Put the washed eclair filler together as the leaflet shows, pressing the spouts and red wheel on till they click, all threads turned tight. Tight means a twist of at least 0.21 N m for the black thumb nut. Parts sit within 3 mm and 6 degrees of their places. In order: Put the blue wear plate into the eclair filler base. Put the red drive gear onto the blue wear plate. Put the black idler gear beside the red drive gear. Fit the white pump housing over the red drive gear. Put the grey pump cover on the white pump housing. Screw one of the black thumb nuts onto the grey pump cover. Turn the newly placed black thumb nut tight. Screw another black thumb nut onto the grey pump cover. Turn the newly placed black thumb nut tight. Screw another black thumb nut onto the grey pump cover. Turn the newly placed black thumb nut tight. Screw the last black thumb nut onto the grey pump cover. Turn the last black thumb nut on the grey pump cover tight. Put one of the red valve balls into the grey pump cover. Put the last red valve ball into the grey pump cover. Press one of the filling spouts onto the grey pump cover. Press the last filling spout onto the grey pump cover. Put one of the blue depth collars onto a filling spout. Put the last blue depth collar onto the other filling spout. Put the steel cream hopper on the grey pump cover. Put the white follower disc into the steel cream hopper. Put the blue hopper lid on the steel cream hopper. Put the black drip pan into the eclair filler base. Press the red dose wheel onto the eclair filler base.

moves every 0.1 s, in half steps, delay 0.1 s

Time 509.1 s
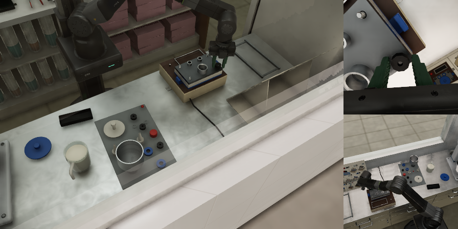C553 R560744509500600500600500498035e482644538

R498498502500384500500
R498498502500396500500
R496498500500438500500
hold
hold
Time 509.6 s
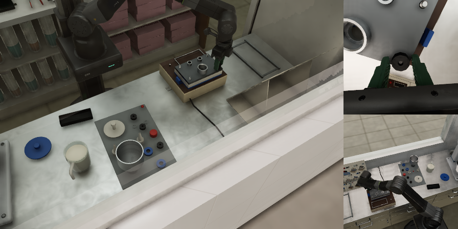C553 R560744509500600500553500585035e482644538

R498498502500500498465
hold
R498498502500500500500
hold
hold
